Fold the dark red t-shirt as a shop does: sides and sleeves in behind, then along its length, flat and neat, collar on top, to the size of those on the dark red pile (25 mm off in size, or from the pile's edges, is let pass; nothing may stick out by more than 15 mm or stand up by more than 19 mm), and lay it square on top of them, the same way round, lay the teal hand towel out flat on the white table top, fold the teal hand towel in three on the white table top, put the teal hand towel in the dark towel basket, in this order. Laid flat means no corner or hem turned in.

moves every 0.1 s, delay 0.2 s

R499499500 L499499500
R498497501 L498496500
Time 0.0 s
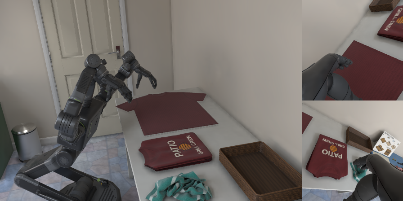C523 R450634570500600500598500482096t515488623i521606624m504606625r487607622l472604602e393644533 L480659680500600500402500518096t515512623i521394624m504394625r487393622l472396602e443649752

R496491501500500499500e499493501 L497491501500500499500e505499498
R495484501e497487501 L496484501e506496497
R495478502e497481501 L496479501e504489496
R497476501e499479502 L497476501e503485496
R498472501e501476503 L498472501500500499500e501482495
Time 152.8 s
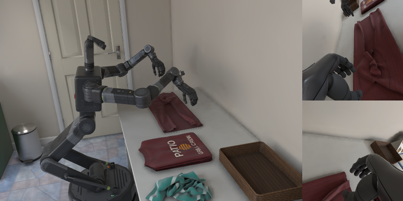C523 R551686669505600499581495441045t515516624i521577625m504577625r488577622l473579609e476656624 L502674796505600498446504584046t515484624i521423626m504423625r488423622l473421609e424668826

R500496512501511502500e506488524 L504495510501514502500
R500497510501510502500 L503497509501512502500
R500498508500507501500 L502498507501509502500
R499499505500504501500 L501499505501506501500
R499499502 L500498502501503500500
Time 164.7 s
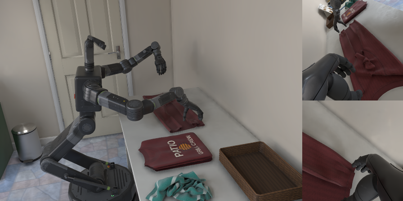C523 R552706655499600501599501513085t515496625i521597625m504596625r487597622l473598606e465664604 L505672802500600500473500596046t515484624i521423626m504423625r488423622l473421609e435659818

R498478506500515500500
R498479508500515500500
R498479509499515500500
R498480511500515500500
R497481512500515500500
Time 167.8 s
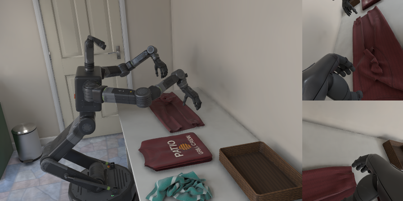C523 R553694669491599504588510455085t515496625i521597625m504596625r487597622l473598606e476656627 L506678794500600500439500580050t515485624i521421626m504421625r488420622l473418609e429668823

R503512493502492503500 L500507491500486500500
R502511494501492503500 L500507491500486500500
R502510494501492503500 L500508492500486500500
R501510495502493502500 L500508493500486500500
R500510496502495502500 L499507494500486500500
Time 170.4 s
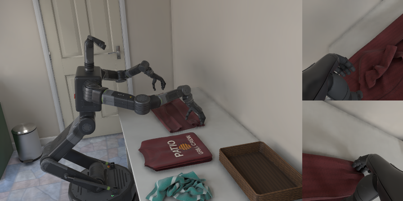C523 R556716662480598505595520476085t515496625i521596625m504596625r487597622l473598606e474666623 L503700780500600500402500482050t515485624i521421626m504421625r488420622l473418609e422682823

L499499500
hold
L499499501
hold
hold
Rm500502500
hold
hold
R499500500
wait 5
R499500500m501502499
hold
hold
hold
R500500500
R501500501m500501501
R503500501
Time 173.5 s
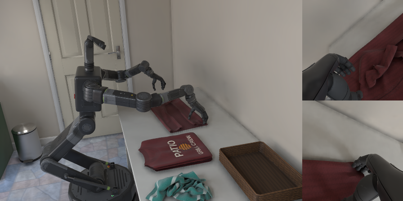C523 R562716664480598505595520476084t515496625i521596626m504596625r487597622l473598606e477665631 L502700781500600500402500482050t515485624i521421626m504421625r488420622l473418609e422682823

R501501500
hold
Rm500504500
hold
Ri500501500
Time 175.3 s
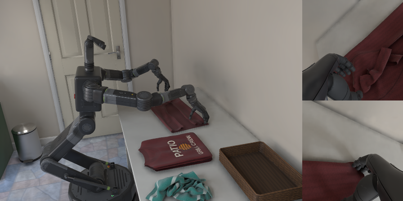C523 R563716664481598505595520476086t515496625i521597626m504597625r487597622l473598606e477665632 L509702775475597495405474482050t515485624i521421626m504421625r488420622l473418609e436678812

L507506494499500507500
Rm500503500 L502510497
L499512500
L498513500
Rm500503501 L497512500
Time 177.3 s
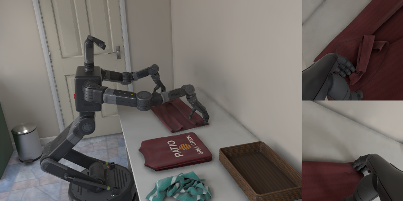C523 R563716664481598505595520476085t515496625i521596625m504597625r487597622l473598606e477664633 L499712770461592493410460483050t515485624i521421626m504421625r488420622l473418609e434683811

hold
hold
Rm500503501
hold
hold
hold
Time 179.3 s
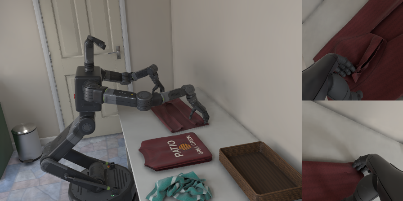C523 R563716664481598505595520476085t515496625i521596625m504597625r487597622l473598606e477664633 L496712769461592493410460483050t515485624i521421626m504421625r488420622l473418609e432684812

L487500499e494495509
L487499499e494496508
L487499498e494498507
L487499499
L487500499
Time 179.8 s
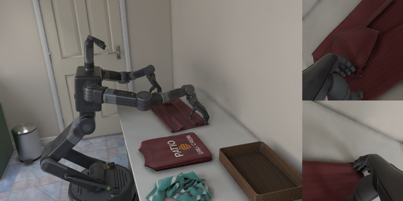C523 R563716664481598505595520476085t515496625i521596625m504597625r487597622l473598606e477664633 L490712769461592493410460483050t515485624i521421626m504421625r488420622l473418609e429683816

L487499499
L487500499
L487500499e495496507
L488500499e495492508
L490499499e496492507
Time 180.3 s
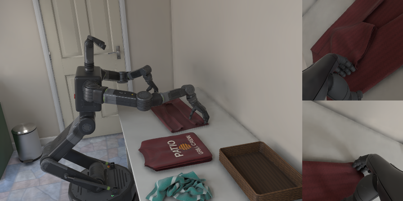C523 R563716664481598505595520476085t515496625i521596625m504597625r487597622l473598606e477665633 L483713768461592493410460483050t515485624i521421626m504421625r488420622l473418609e425683820

L492499499
L495499500
L497499499
hold
hold
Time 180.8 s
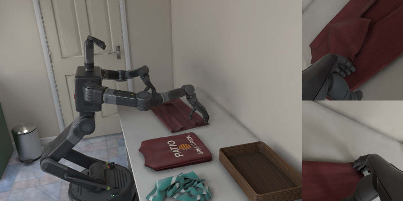C523 R563716664481598505595520476085t515496625i521596625m504597625r487597622l473598606e477665633 L479713768461592493410460483050t515485624i521421626m504421625r488420622l473418609e423681822

hold
R499496499 L500494501499502499500
R499491499 L499488502499504498500
R499483499m500502500 L499481503498506496500
R498477500m500499500 L498477503497509494500
R498476500500502499500m500498500 L499476505497511493500
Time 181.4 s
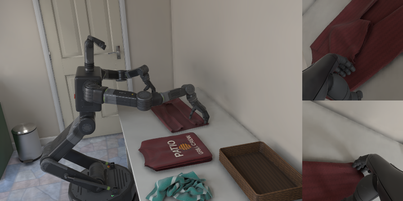C523 R563714664480598505595520476086t515496625i521596625m504599625r487597622l473598606e477663632 L479710768462592493409462487050t515485624i521421626m504421625r488420622l473418609e423679823

R498479500500505499500m500498500 L499479506497513494500
R498483499499508499500 L500483506497514495500
R497487500498510499500m500499500 L500485506497515496500
R496488500498512499500 L500486506498516496500
R495488499498513498500 L500487507498516496500
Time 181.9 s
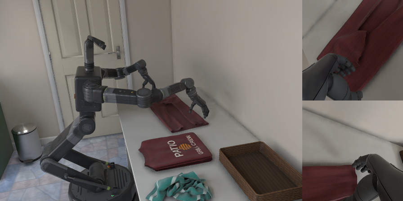C523 R562705664482598506593519470086t515496625i521596625m504598625r487597622l473598606e478659632 L480700771471595496405471507050t515485624i521421626m504421625r488420622l473418609e419676827

R494488499498512498500 L500488507498515497500
R493488499498512498500 L501488507498515497500
R492489500498512499500 L501489507498515496500
R491490499498513499500 L501489508498515496500
R490491500498513498500 L501490508498515496500
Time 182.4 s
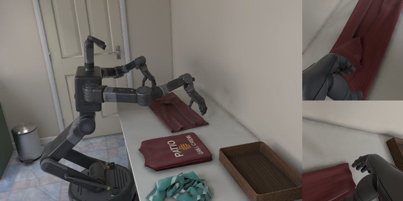C523 R560699664486599506585515449085t515496625i521596625m504597625r487597622l473598606e478656632 L480694774476597500409478535050t515485624i521421626m504421625r488420622l473418609e415674830

R489491499498512498500 L501490508498515496500
R488492499498512499500 L502491508498515497500
R487492499499512499500 L502492508498515497500
R486493500499512498500 L502492508498516496500
R486493499498512498500 L502493508498515496500
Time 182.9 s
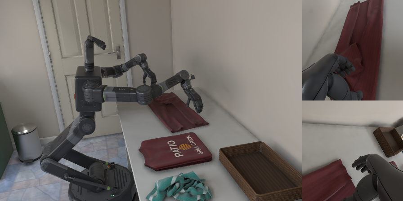C523 R555694664491599505570510429085t515496625i521596625m504597625r487597622l473598606e478654632 L482689780484599502422486561050t515485624i521421626m504421625r488420622l473418609e413673831

R485494499498512499500 L502494509499515496500
R484494500498512499500 L503494509499515496500
R483495500498512499500e500494500 L503494509498515497500
R482495499498513499500e499490498 L503495510498516497500
R481496498498513499500e499489497 L503496510498516496500
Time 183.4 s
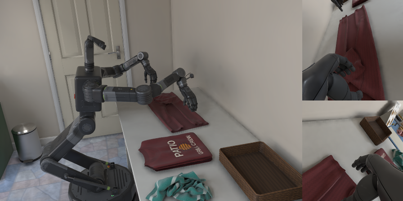C523 R549692664495600504554506416085t515496625i521596625m504597625r487597622l473598606e478654631 L483687784491600503440492579050t515485624i521421626m504421625r488420622l473418609e413673831

R481497499498512499500e499491498 L503497510498515496500
R482498499499511499500e499492498 L503498509499513497500
R484498499499509499500e499493498 L503498508499512497500
R487499499499507499500e499493498 L502499506499509498500
R491498500499505499500e499493499 L501498504499506499500
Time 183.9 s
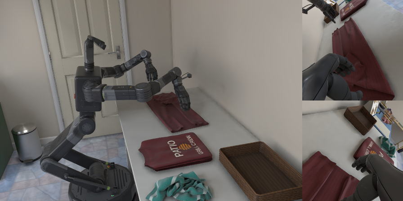C523 R539690663499600501533502406085t515496625i521596625m504597625r487597622l473598606e477648629 L486685790498600501465499594050t515485624i521421626m504421625r488420622l473418609e416672829

R495498499500503500500e500495501 L500498501500503499500
R498499499
hold
hold
B499500500
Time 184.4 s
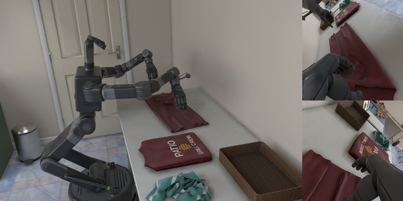C523 R536690663500600500527501404085t515496625i521596625m504597625r487597622l473598606e477646628 L487685792500600500473500596050t515485624i521421626m504421625r488420622l473418609e417672829

B491504500
B477510501
B465515502
B460516502
B466514501
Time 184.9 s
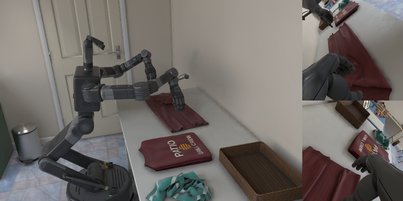C523 R528691665499600501527501404085t515496625i521596625m504597625r487597622l473598606e468646630 L479685793499600500472500596050t515485624i521421626m504421625r488420622l473418609e408672831

B479509501
hold
hold
hold
hold
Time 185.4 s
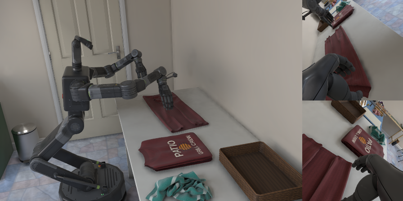C523 R516690669500600500527501404085t515496625i521596625m504597625r487597622l473598606e458646634 L466685797500600500472501596050t515485624i521421626m504421625r488420622l473418609e397672833

hold
hold
hold
hold
hold
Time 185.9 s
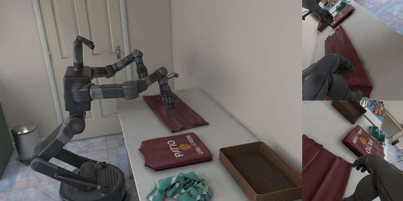C523 R517690668500600501527501404085t515496625i521596625m504597625r487597622l473598606e458646633 L467685796500600500472500596050t515485624i521421626m504421625r488420622l473418609e397672834

hold
R498499497 L500500496
R498500495e499496497 L502502493
R499503492e498495495 L505506489500501500500
R499504489e497495493 L508508487500502500500
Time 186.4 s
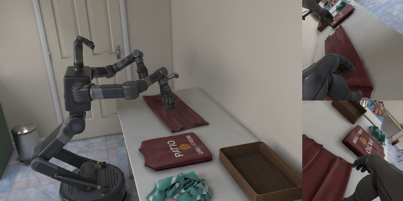C523 R517690668500600501527501404085t515496625i521596625m504597625r487597622l473598606e458646632 L468686795500600500472500596050t515485624i521421626m504421625r488420622l473418609e398673833

R499506488e497494493 L509510484
R498507488e497493493 L509511482499502499500
R498509488499500499500e497494493 L508513483
R498510488e497495493 L508514485500502500500
R498511489e497495494 L507515486500502500500
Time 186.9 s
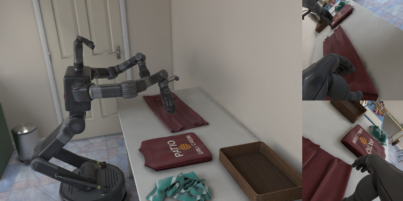C523 R517694662500600500527500404085t515496625i521596625m504597625r487597622l473598606e456642628 L473691787500600499475501597050t515485624i521421626m504421625r488420622l473418609e403676829

R498511490500499500500e498495496 L507514487500502500500
R499512491e498498496 L506515488500502499500
R499513492 L504515489499502499500
R499514493 L503516491499502500500
R499513494 L503516492500502500500
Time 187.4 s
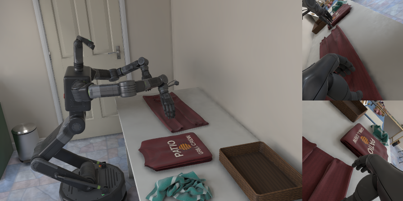C523 R517700657500600500528499404085t515496625i521596625m504597625r487597622l473598606e455641626 L477699782500600499478501598050t515485624i521421626m504421625r488420622l473418609e406679826

R499514494499500500500 L502517493
R499515495 L501517494500501499500
R499517496 L500518496
R500517496 L500518497500501500500
R500517497 L499518497
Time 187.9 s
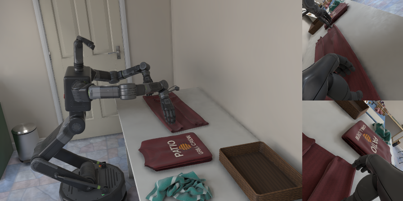C523 R517709654500600499528499404085t515496625i521596625m504597625r487597622l473598606e455644624 L478709778501600498481502598050t515485624i521421626m504421625r488420622l473418609e407683823

R500516498 L499515497
R499513499 L499512499
R499508499 L499508500
R499503500
L499500500
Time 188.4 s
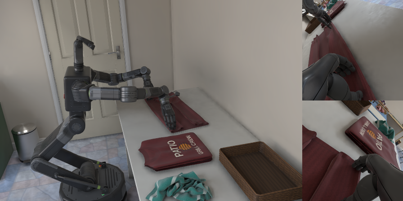C523 R517717653500600499528499404085t515496625i521596625m504597625r487597622l473598606e456649624 L478717777500600498482502598050t515485624i521421626m504421625r488420622l473418609e406687822

hold
R499499499
hold
R499500499
L499500500
L500501500
R499500500
L499501499
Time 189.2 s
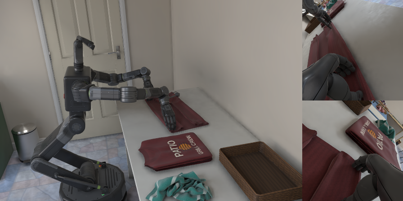C523 R517718653500600499528499404085t515496625i521596625m504597625r487597622l473598606e456649624 L478718777500600498482502598050t515485624i521420626m504421625r488420622l473418609e405688822

hold
R499500500
hold
R499500500 L499501500
Lt500501500i500501499
R499500499t500501499
Rm500501500
hold
R499500500 Li500500501m500499501
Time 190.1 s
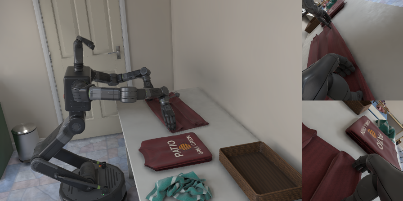C523 R517718653500600499528499404085t515497624i521596625m504597625r487597622l473598606e456649624 L478718777500600498482502598050t515486624i521421625m504421625r488420622l473418609e405688822

hold
Li500500501
R498500500t500500501 L498501500
R496500501 L496501501
R493500501 L493501502i500499500
R490500502t499500500 L490501503
R487500504 L488501504
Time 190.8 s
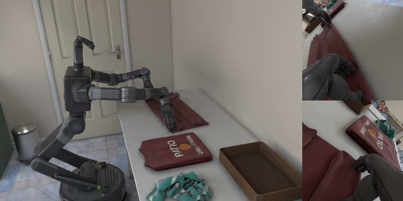C523 R517719653500600499528499404085t516497624i521596625m504597625r487597622l473598606e456649624 L478718777501600498482502598050t515486624i521421626m504421626r488420622l473418609e405688822

R486500505 L487501504
R485500505 L486501505
R485500504500501500500t498499500 L486501505
R485500504 L486501504500501500500m501500500
R485500504 L486501504t502502500
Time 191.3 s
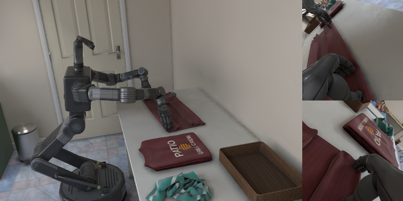C523 R511719655500600499528499404085t516497625i521596625m504597625r487597622l473598606e455649622 L473718779501600498482502598050t514485624i521420626m504420626r488420622l473418609e400688825

R485500505 L485501505i500501499
R485500504m500499500 L486501505m500500499
R485500504 L486501504
R485500504500500500500 L486501504500501501500
R485500505 L486501504
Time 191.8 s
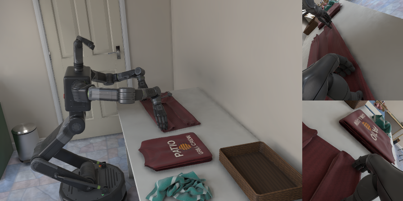C523 R503719657501600499527499404085t515497625i521596625m504597625r487597622l473598606e453649619 L466719781501600498482502598050t515486624i521421625m504421625r488420622l473418609e393688829

R485500504 L486501505t501501501i500500501
R485500504 L486501505m500499501
R486500504 L486501505
R485500505500501500500m499500501 L486502504t502502500
R485500504t498499499 L486502504
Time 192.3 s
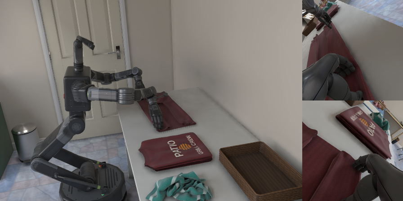C523 R497719659501600499527499404085t515497625i521596625m504597625r487597622l473598606e453649618 L460718783501600498483502599050t515485625i521421625m504420625r488420622l473418609e388688832

R485500504 L486501504m499500500
R485501504 L486501505
R485501504t499500500 L485501505500501500500
R485500504 L485502505
R485500504 L486501504m500501500
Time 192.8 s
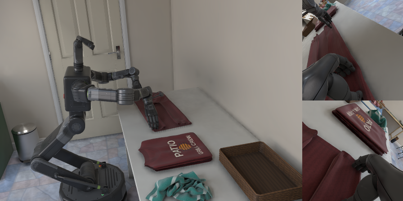C523 R489719661501600499526498403085t514496624i521596625m504597626r487597622l473598606e452649617 L453718785501600498483502599050t515485624i521421626m503420625r488420622l473418609e380686836

R485501504t500499500 L486501504i501500500m501501500
R485501504t500499500m500500499 L486501504t502503500
R485501504 L486501505
R485500504500501501500 L486501504500501501500
R485500504t500501500 L486501504t502502500
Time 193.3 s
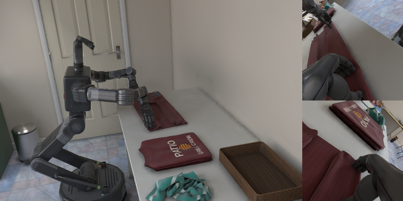C523 R482719663501600498526498403085t515496624i521596625m504597626r487597622l473598606e452650617 L447718787501600498484502599050t515486624i521421626m504421625r488420622l473418609e375684838

R486501504 L486501504
R485501504 L486501504
R485500504 L486501504
R485500505500500500500 L486501504i500500499
R485501504m500499501 L486501505m500499500
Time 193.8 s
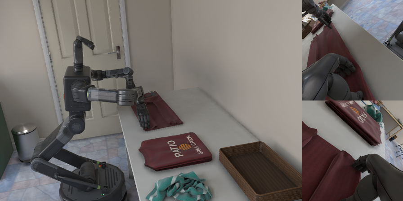C523 R475719664500600499525498403085t516497624i521596625m504597625r487597622l473598606e453651617 L441719789501600498485502599050t515486624i521421626m504421625r488420622l473418609e369681840

R485501504t499499500 L486501505t502501501
R485500504 L486501504500501500500i499500500
R485501504 L486501504
R486501503 L487501503
R487501503500501500500t498500500 L488501503i500500501
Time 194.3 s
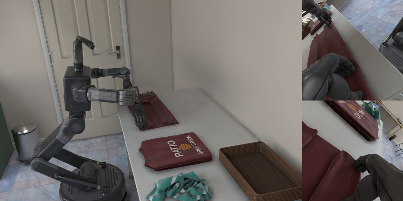C523 R468719667501600499525498403085t516497624i521596625m504597625r487597622l473598606e453651618 L434718792501600498485502599050t515486625i521421625m504420625r488420622l473418609e362676843

R490501503 L490501503m499500501
R493501502 L493501502
R496501501 L495501500
Lt501502500
R498501500
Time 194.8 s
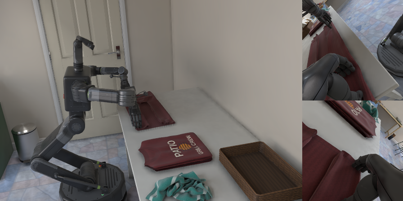C523 R463719668501600498524498403085t515497624i521596625m504597626r487597622l473598606e454652619 L430718793501600498486502599050t515485625i521420626m503420626r488420622l473418609e357671844

Li501500500m501500500
R499500500t499502500i500497500m500499500r500499500l500499501 Lt501503500i501499500m501498500r500499500l500499500
R499496500t500508500i500492500m500493500r500493500l500494503 L499496500500500501500t502508499i501495499m501494499r500495500l500496500
R499490500t500512500i500488500m500488500r500488500l500491503e500488500 L499490500i500494499m500493499
R500481499501500500500i500494500l500492503e498478498 L500482500t501508499i500494500l500497500
R501473499t500504500i500495500m500495500r500495500l500494501e497470498 L500474500501500501500t499501500i500498500m500499500
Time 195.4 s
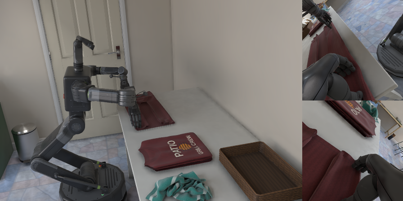C523 R463718668500600498524498403081t515499624i521593625m504595626r487596622l473596607e454652619 L429718793501600498486502599054t515488625i521420625m504419626r488418622l473417609e357670844

R501469499501498500500t500503500i500497500r500495500l500495500e495464498 L501469501500499501500t498498500m500501500l500499500
R501468500501496500500t501514499i500491500m500497499r500494500l500494500e494462500 L503469502499498501500i500502500
R501469501501492501500t500501500i500499500m500499500r500499500l500501500e492461500 L504470504497495500500
R500471501500489501500t500498500i500502500r500502500e490467500 L504473505495493500500
R501471502500487500500e488466499 L505472506494493500500
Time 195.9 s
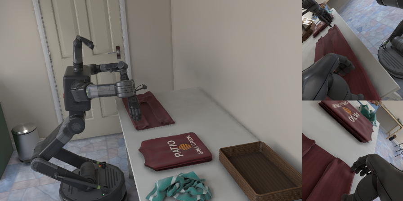C523 R463705668501600500526500404057t515511624i521582625m504585625r487583622l473584609e452636619 L430705794499600498484502599062t515492624i521415625m504415625r488415622l472413609e358668844

R500474503500486500500e488471498 L506476507494493500500
R501475504500485500500e487473498 L508477509494493500500
R501476505500486500500e486473500 L509478510494492500500
R501478506500486500500e488479500 L510480511493492500500
R501480507500486500500e491486498 L511482512493493500500
